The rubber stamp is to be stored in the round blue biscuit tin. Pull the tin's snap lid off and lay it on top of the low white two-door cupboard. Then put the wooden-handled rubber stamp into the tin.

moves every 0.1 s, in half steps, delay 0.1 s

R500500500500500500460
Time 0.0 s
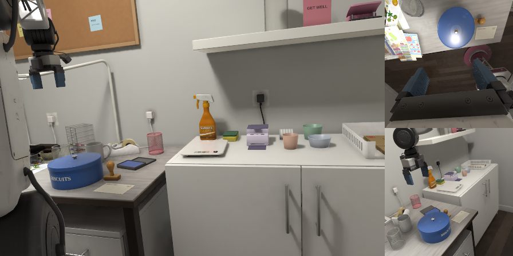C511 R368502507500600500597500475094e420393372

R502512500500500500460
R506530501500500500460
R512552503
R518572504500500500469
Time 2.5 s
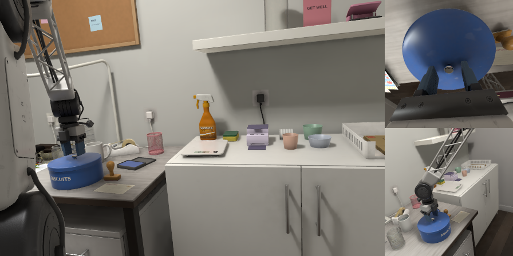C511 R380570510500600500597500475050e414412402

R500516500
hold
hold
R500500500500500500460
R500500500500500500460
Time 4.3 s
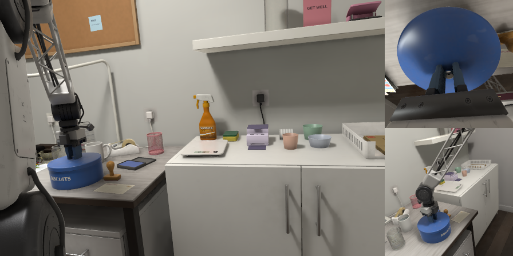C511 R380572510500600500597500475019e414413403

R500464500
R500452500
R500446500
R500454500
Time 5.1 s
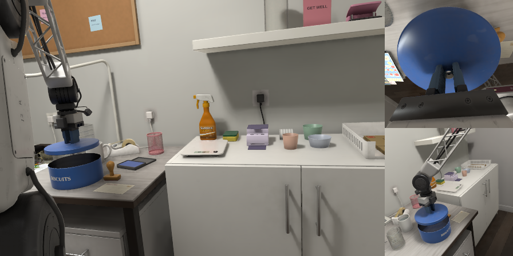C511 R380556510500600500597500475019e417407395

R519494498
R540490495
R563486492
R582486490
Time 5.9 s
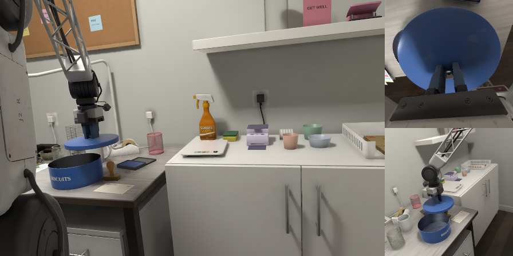C511 R404552506500600500597501475019e427402388

R608494485
R606498483
R606500483
R608500485
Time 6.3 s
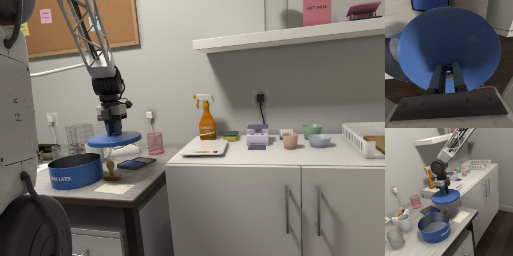C511 R430551503500600500597500475019e438400383

R608500485
R606498483
R606498483
R608498485
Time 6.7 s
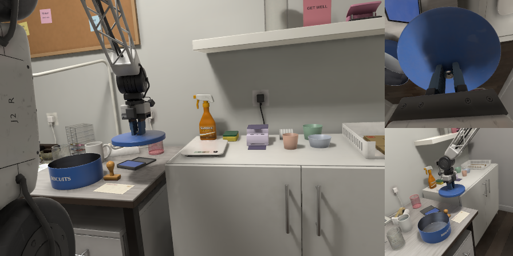C511 R451551500500600500597500475019e445399381

R608500485
R606500483
R606498483
R608498485
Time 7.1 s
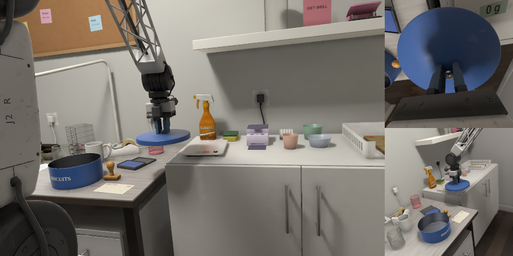C511 R474551496500600500597500475019e453399380

R608500485
R606500485
R606498485
R608498484
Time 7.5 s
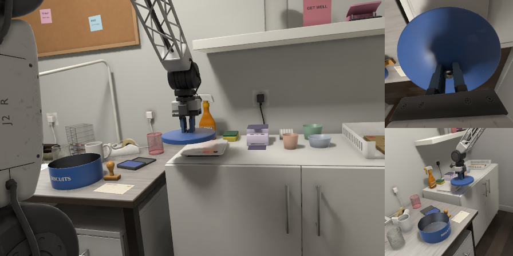C511 R501551492500600500597500475019e463400379

R608500484
R608500485e545504510
R608500485
R606500485
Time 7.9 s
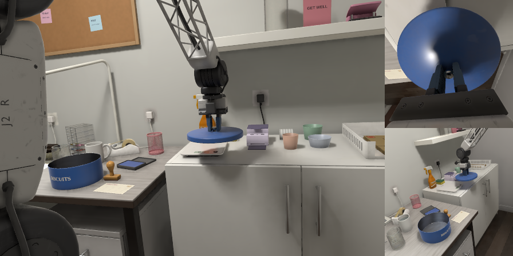C511 R522551489500600500597500475019e471401380

R606500485
R608500485
R606500483
R606498485
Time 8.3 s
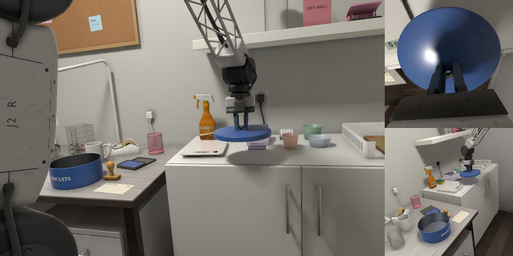C511 R545551486500600500597500475019e481404382

R606500485
R608500485
R608500484
R606500483
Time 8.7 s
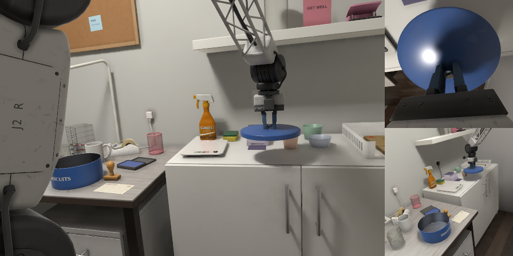C511 R571551482500600500597500475019e495409384

R606498485
R605502487
R603516489
R594536491
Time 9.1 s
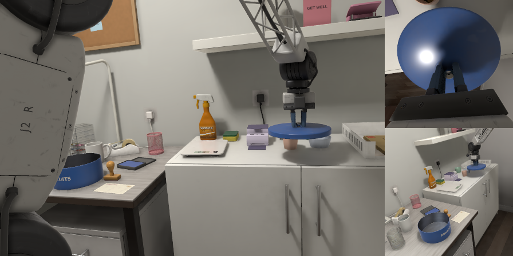C511 R595552479500600500597500475019e507415386

R567562501
R541580509
R516578512
R504562511
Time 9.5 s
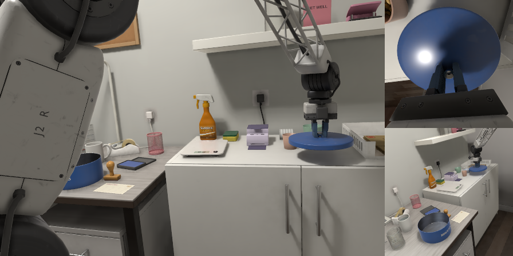C511 R607564479500600500597500475019e516422390

R498540508
R497524503
R500514502
R500512500
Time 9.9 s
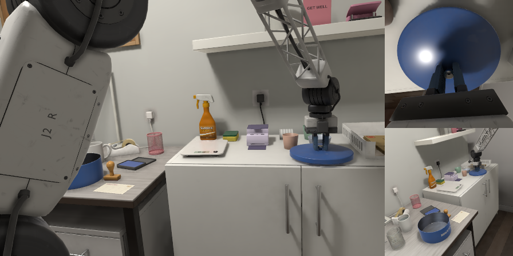C511 R608574480500600500597500475019e520427394

hold
R498504500
hold
hold
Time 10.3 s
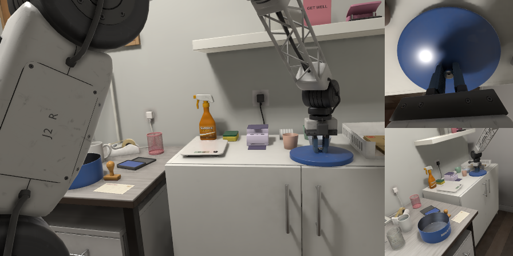C511 R608575480500600501597500475019e520428395

R500502500500500500536
hold
hold
hold
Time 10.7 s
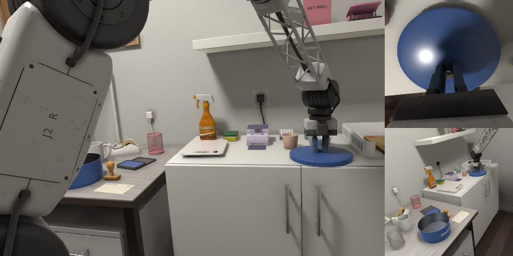C511 R608575480500600500597500475019e520428395

hold
hold
hold
hold
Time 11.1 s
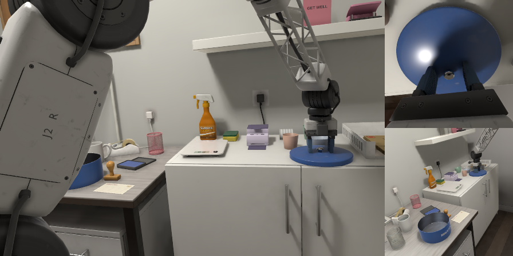C511 R608576480500600500597500475055e520428395

hold
hold
hold
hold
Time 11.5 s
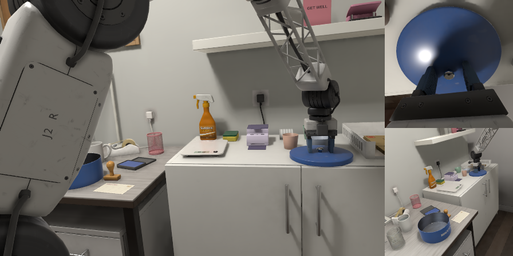C511 R608575480500600500597500475055e520428395

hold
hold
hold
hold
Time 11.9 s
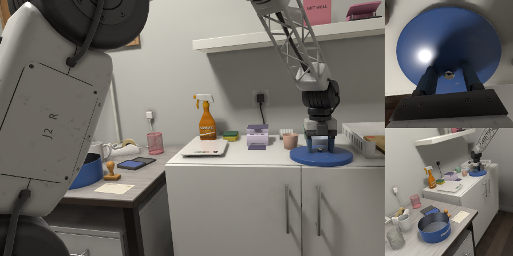C511 R608575480500600500597500475055e520428395

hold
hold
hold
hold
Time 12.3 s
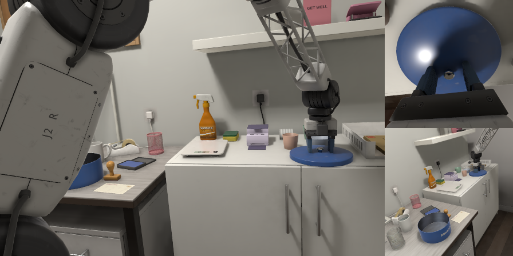C511 R608575480500600500597500475055e520428395

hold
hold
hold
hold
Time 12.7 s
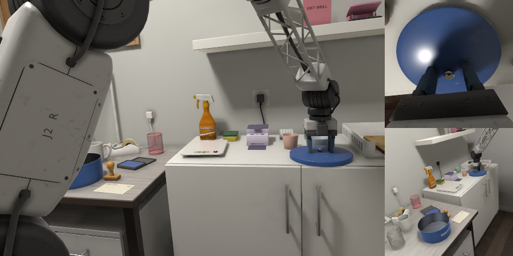C511 R608575480500600500597500475055e520428395

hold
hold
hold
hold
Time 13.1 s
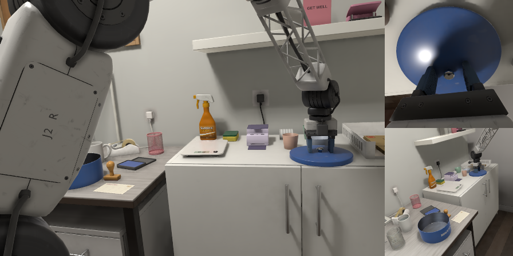C511 R608575480500600500597500475055e520428395

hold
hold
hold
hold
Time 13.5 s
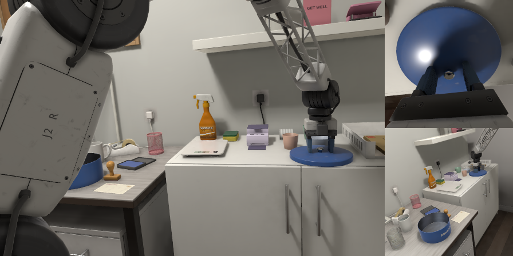C511 R608575480500600500597500475055e520428395

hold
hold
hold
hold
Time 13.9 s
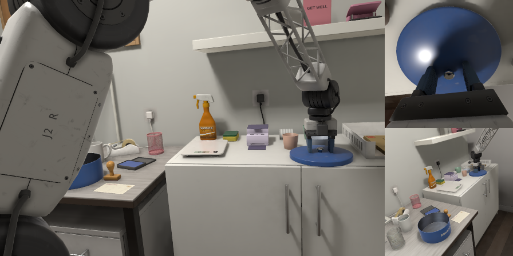C511 R608575480500600500597500475055e520428395

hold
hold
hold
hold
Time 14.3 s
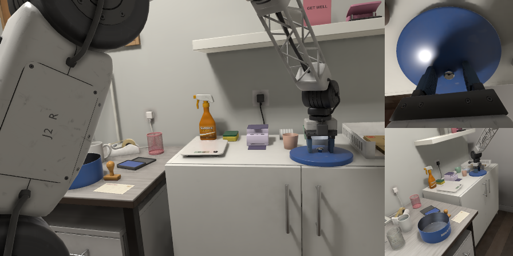C511 R608575480500600500597500475055e520428395

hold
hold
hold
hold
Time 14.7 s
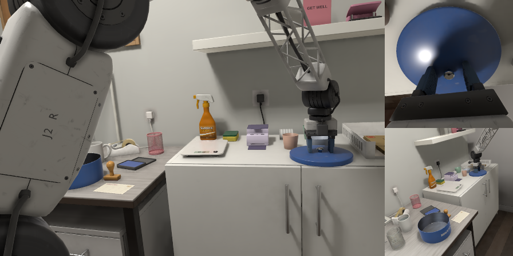C511 R608575480500600500597500475055e520428395

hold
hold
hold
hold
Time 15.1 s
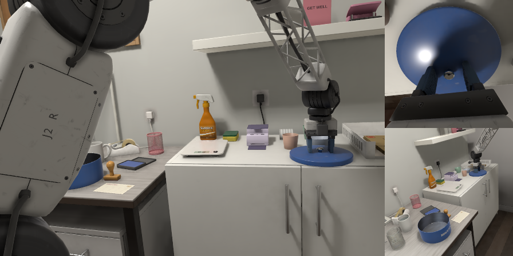C511 R608575480500600500597500475055e520428395

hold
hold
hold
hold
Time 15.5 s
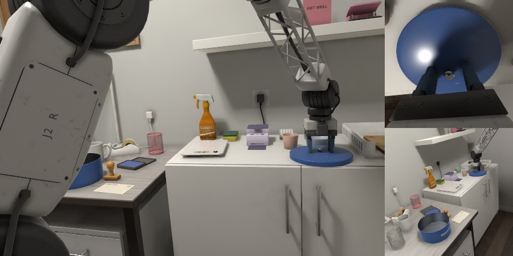C511 R608575480500600500597500475055e520428395

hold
R500480500
R498458500
R494434501
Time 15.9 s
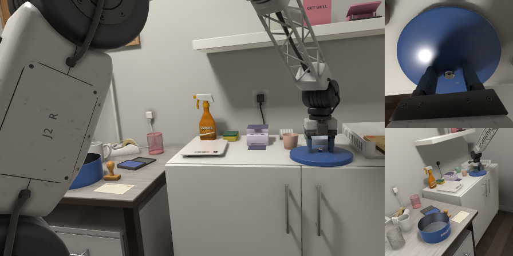C511 R608574480500600500597500475055e520427394

R483422502
R456426506500494500500
R424446509500486500500
R405470513500480500500
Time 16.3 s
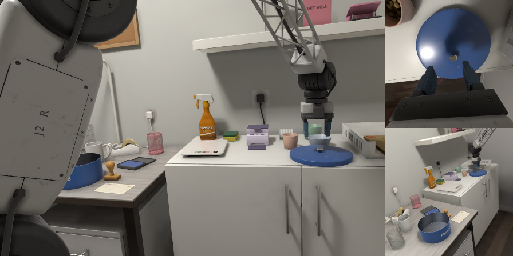C511 R600558481500600500598500478055e509417389

R396490513500478500500
R393500513500478502500
R392500515500478502500
R394500515500480500500
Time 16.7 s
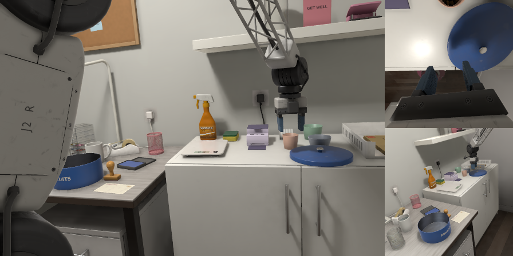C511 R581555484500600500600500492055e500413387

R395500513500480500500
R393500513500478500500
R392500515500478502500
R393502513500478502500
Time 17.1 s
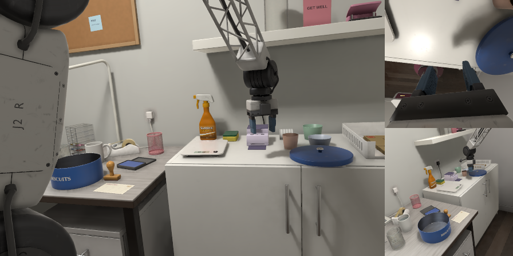C511 R557555487501600500600499508055e488408386

R395500513500478500500
R395502513500478500500
R394500515500478502500
R394500515500478502500e457484500
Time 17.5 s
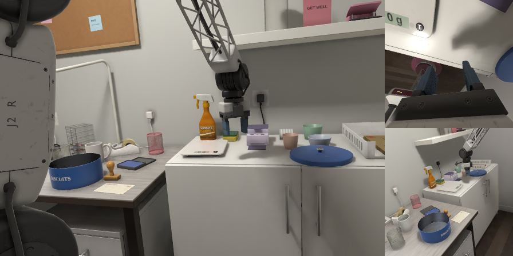C511 R534556490501600500597499525055e477405384

R394500515500478500500
R393500513500478500500
R393500513500478502500
R394500515500480502500
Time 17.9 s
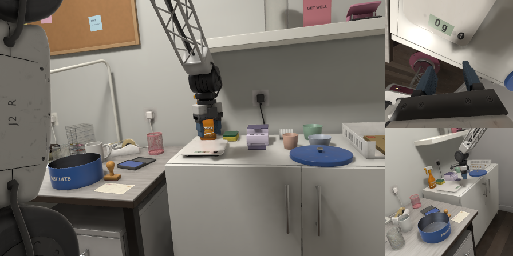C511 R511556493501600500591500540055e467402384

R394502515500480500500
R393502513500478500500
R393502513500478502500
R395500513500478502500
